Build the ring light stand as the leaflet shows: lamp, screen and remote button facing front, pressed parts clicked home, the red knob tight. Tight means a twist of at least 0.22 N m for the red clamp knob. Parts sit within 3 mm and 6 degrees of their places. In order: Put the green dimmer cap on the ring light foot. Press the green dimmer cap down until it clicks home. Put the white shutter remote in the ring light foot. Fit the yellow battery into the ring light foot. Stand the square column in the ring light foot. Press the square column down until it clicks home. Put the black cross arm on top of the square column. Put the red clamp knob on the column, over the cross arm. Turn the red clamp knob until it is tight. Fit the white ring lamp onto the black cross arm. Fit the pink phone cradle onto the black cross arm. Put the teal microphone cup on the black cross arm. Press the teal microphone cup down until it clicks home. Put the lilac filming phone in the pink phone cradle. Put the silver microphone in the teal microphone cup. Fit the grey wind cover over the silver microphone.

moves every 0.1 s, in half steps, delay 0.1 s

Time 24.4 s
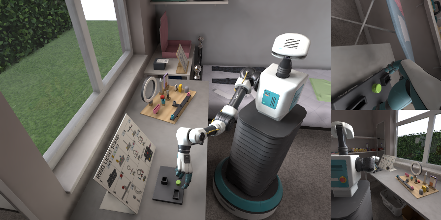C539 R512734405462592487530499405083t515499624i524595625m506599625r490540566l478539560e581708480

R498494499497530488500t500513500i500487500m500488500
R498496499498532486500t500514500i500488500m500488500
R497494498498534486500t500512500i500489500m500488500
R498496496498534486500t500503500i500495500m500488500
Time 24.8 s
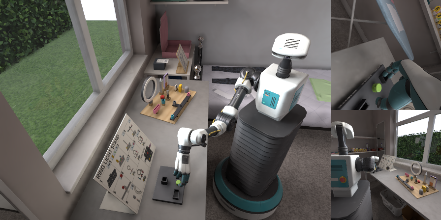C539 R511734405468595493509495400051t515515625i524579625m506584625r490540566l478539560e581708479

R498494496498534486500t500502500i500496500m500495500
R500496497498534486500t500501500i500498500m500496500
R498496499498534486500t501511498i499494499m500496499r500500499l501501499
R498496499498534486500t500502500i500499500m500498500r500499500l501500500
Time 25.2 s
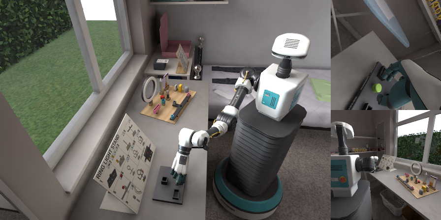C539 R510734404479598498479494402037t515521624i524572625m506573625r490540566l478539560e582706478

R497494498498534486500t501512498i499494499m500494499r500500499l501500499
R497494498498534486500t500496501i500502501m500501501r500500501l500500501
R498496499498532486500
R500496500497530488500
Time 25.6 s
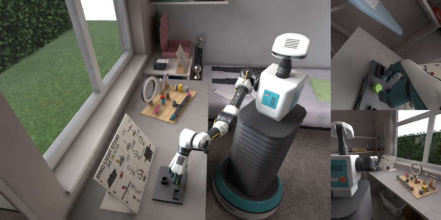C539 R509734404490600501455496411027t515527624i523569625m506570625r490540566l479539560e582704476

R498494499498526489500m500501500
R498496499499522492500l500500499
R500496500499518494500
R503496500499512494500
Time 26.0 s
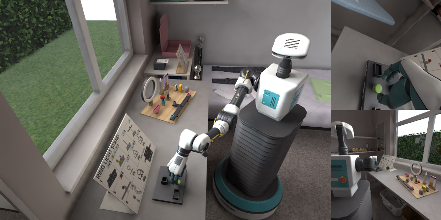C539 R509734404497600500440499420034t515522625i523571626m506572625r490540567l478539560e582702475

R502494501500506497500
R502496501
hold
hold
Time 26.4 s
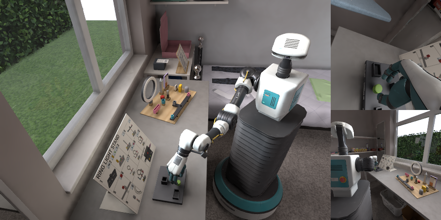C539 R508734404500600500435500424034t515522625i523571626m506572625r490540567l478539559e582701475

R504508501
R504518498
R504526498502502501500
R503524500
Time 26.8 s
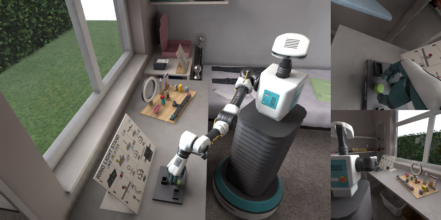C539 R509737404500600500435500424034t515522625i523571626m506572625r490540567l478539559e582701475

R504520501500500500500
R503514502
hold
hold
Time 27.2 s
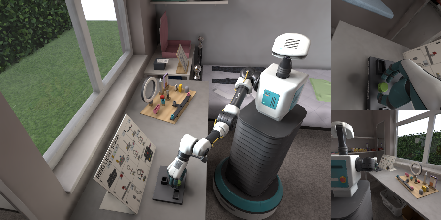C539 R509742404500600500435500424034t515522625i523571626m506572625r490540567l478539559e582703475

hold
Rt500506500i500493500m500495500
hold
Rt500506500i500493500m500495500
Rt500505500i500493500m500495500
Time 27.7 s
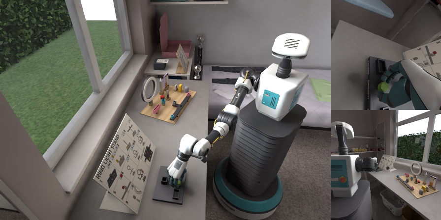C539 R509742404500600500435500424024t515527625i523565626m506568625r490540567l478539559e582703476

Rt500505500i500493500m500495500
Rt500500499i500493500m500495500
R503498500i500498499m500495500
Rt501506498i500495498m500498499r500500499
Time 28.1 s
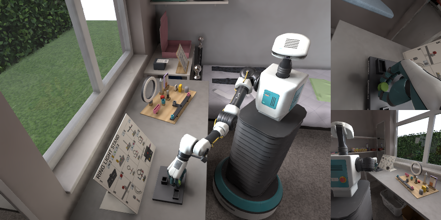C539 R509741404500600500435500424018t515528625i524560627m506563626r490540567l478539559e582703476

Rt501515497i499493497m500497498r500500498l501500499
Rt502521495i498490497m500495497r500500497l501500497
Rt502516496i498492498m500495498r500500497
Rr500500497l501500497
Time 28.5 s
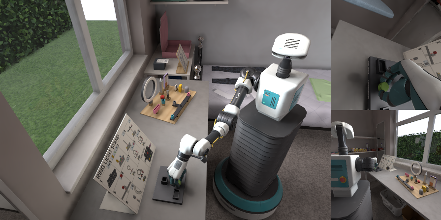C539 R509742404500600500435500424015t514530624i524560626m506562625r490540564l479539557e582703476

Ri498491497r500500497
Rr500500497l501501498
Rr500500497l500500498
Rt502511497i499493498m500496498
Rt501504499i500498499m500499499r500500501l500499500
R502498501t500499500i500501500m500501500l500500502
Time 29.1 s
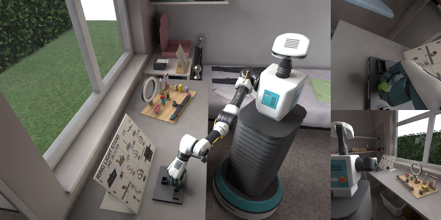C539 R509742404500600500435500424016t515530624i524560626m506562625r490540560l479539554e582703475

Rt500497500i500503500m500503500
Rt500495500i499505500m500505500
Rt500494500i500511499m500507500r500500502l500500502
Rt500497500i500508499m500504500
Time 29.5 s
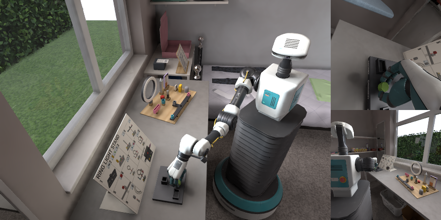C539 R508742404500600500435500424024t514526625i524564626m506566625r490540561l478539556e582703476

R504496501t501500500i500504500r500501503
Rr500500502l501500502
Ri500499500r500500502
R503492500r500500502l500500502
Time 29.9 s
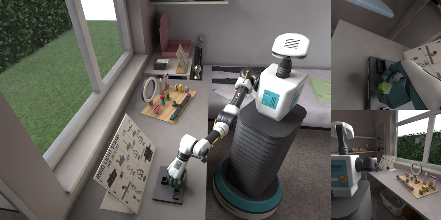C539 R509742404500600500435500424030t515524625i524570626m506569625r490540565l479539558e582703476

R504484501i500499500l500500501
R504476501
R507474500
R507476500
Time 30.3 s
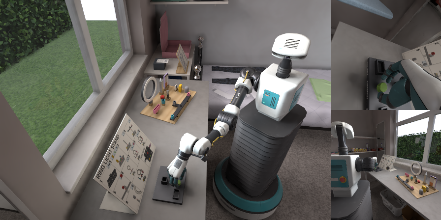C539 R509739404500600500435500424029t515525625i524569626m506569625r490540566l479539559e582702475

R506484502
hold
hold
R503498500
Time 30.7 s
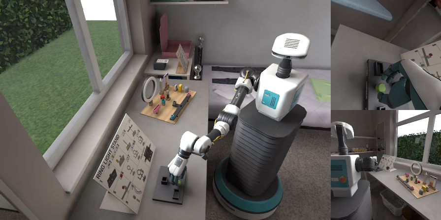C539 R509737404500600500435500424029t515525625i524569626m506569625r490540566l479539559e583702475

hold
hold
Rt501508500i497493500m498493500
Rt501515500i498491500m497490501
Rt501513500i498491500m498489501
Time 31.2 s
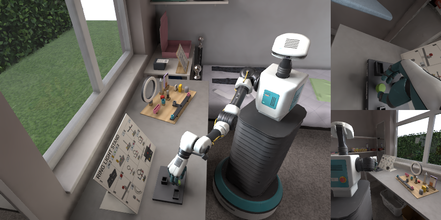C539 R509737404500600500435500424022t516528625i522566626m505566625r490540566l479539559e583702475

Ri499491500m499491500
Rm500494499
hold
Ri500498499
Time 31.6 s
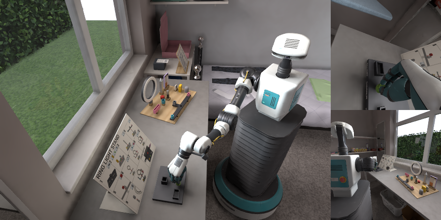C539 R509737404500600500435500424001t516539625i521555626m504555625r490540566l479539559e583702475

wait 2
R502502501
R502506501
R504512501
R504514501
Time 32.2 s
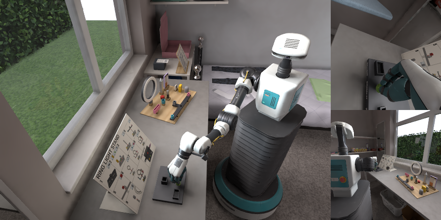C539 R509738404500600500435500424000t516539625i521554625m504554625r490540566l479539559e583702475

R504522501i500501501
R504528501i500502501m501501501
R504532501t499502499i501503501m501502502
R503536502t499503499i501505502m501504503
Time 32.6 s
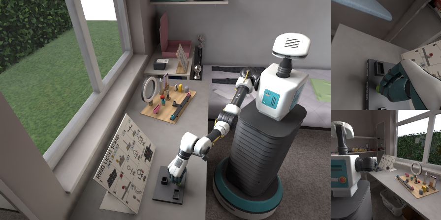C539 R509738403499600499435498424000t516538625i521553625m504553624r490540566l479539559e583702475

R505536504t499505498i501507502m500505503
R506534502t499507498i501510503m499507504
R506528502t498509498i501512503m498508504
R506522502
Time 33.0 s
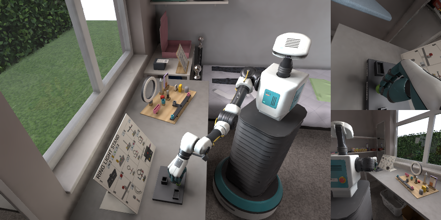C539 R509738404498600499435498424000t516538624i521552625m505553625r490540566l479539559e583702475

R503514502
R502508501t498500500i500501500m500501500
R502506501t499497500i500496499
Rt498495500m501501500
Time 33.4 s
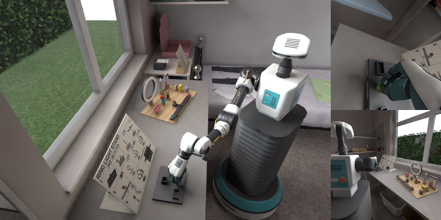C539 R509738404499600500435499424001t514542624i522561627m504554625r490540566l479539559e583702475

Rt498494500
Rt498493501
Rt499495501
R505496504t501502500
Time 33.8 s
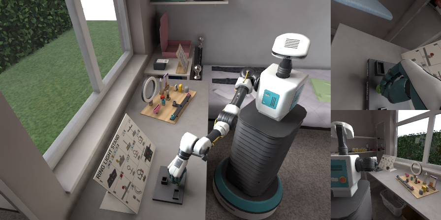C539 R509738403500600500435500424002t513537624i521554625m505554625r490540566l479539559e582702475

R505488504i500501500
R503488502t501501499i499503500m499503500
R503490500t501492500i500511500m499510500
R500494500t501487500i501515500m500514500
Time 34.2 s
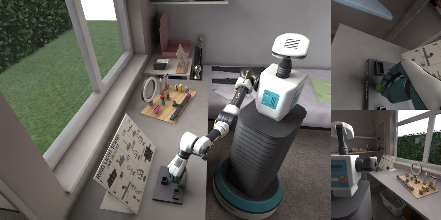C539 R509737404500600500435500424002t514538624i521555625m505555625r490540566l479539559e583702475

R497496500i502512500m502511501
R499498502t500493500i502506500m502506500
R502502501
R503508500
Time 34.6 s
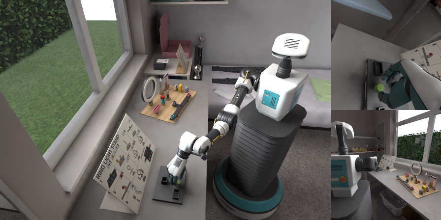C539 R508737404500600500435500424028t515526624i523569626m506569626r490540566l479539559e582701475

R503516500
R503518500
R504518501
R504510501
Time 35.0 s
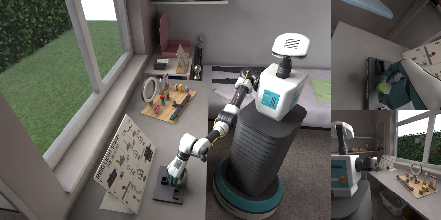C539 R508741404500600500435500424030t515524624i523570626m506569625r490540566l479539559e582702475

hold
hold
Rt500504500i500495500m500496500
hold
Rt500504500i500494500m500495500
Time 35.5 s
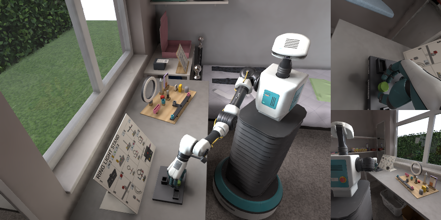C539 R508742404500600500435500424029t515525624i523569626m506569625r490540566l479539559e582703476

Rt500504500i500494500m500495500
Rt500499500i500494500m500495500
Ri500494500m500495500
R502498501i500499499m500495500
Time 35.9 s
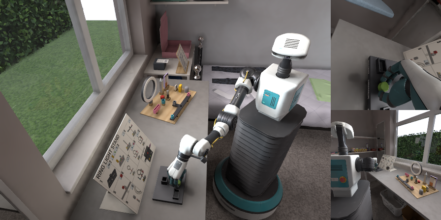C539 R508742404500600500435500424019t515527624i524561626m506562625r490540566l479539559e582703476

Rt501507499i500496499m500498499
Rt502518496i499491497m500494497r500500497l500500498
Rt503525492i498487495m500490494l501500497
R504496501t502519494i498489496m500492496r500500497
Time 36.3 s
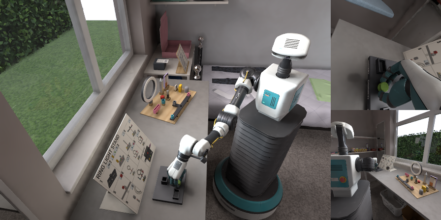C539 R508742404500600500435500424016t515529624i524560626m506560625r490540566l479539559e582703476

R503492500t502520494i497488496m500490496r500500497l501501497
R503488500r500500497
Rr500500497l500500498
Rt502522492i498487495m499489495r500500497l500500498
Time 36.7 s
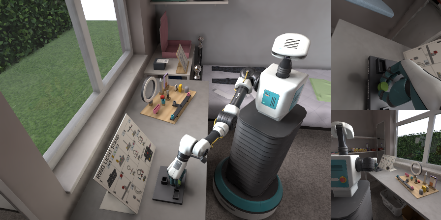C539 R508742404500600500435500424015t515529624i524560626m507560625r490540561l479540555e582703476

Rt502526491i498485494m499488494l500500498
Rt503528490i497484494m499487494r500501497l500501498
Rt502522493i497488496m499490496r500501498
R504492501t501507498i498496499m500497499r500500501l500500501
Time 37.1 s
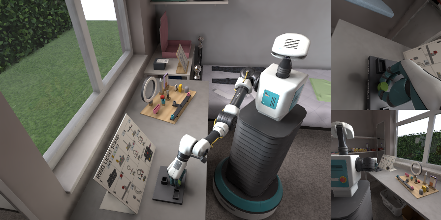C539 R508742404500600500435500424014t515529624i525559626m507560625r490540558l479540553e582703476

R504494501t500499500i500501500m500501500
R504496501t500497500i500503500m500503500
R504498501t500495500i500505500m500505500
Rt500485499i500519499m500518499r500500502l500499502
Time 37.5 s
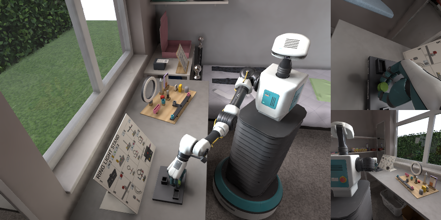C539 R508742404500600500435500424020t515527625i524562626m507562626r491540559l479540554e582703476

R503496502t500487499i500516499m500515499l500499504
R502482501t500493500m500510500
R501468506r500500502l500500504
R497462525500496500500t500502500i499502500l501500502
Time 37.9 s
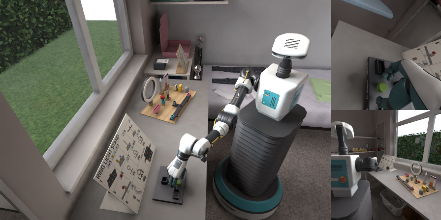C539 R508739404500600500435500424048t515515624i524578625m507578625r491540562l478539558e582702475

R491464553500492500500i499500500r500500502
R483470582500488500500t500501500r499500502l500500501
R477474600500484500500l500500501
R477474607500484500500r500500502
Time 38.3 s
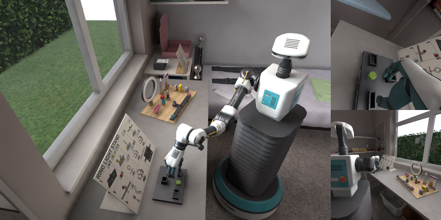C539 R505733417499600500440499420046t515516624i523578625m507577626r490540564l479539559e580708480

R477474607500484500500r500500502
R479476608501482498500
R479478608501482498500
R480478609501484498500
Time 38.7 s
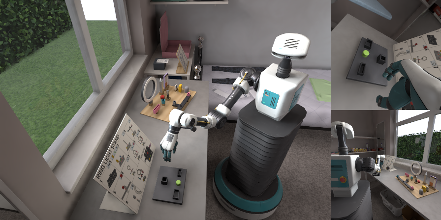C539 R499728443499600500452499412046t515516624i523578625m507577626r490540566l479539560e570717499

R483480609500484500500
R483482609500484500500
R484482612501484498500
R486482608501484498500
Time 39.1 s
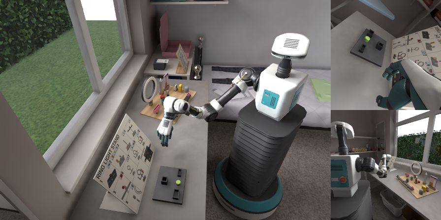C539 R496725464499600500462499408046t515516624i523578625m507577626r490540566l479539560e564719514

R488484609500484500500
R488486609500484500500
R489486611498484499500
R490486609498484499500
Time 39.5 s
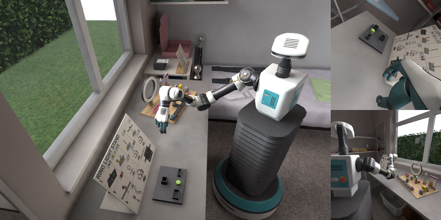C539 R492723488499600500473500404046t515516624i523578625m507577626r490540566l479539560e557717539

R489488611500484500500
R488488609500484500500
R488488609500484500500
R490486609501484498500
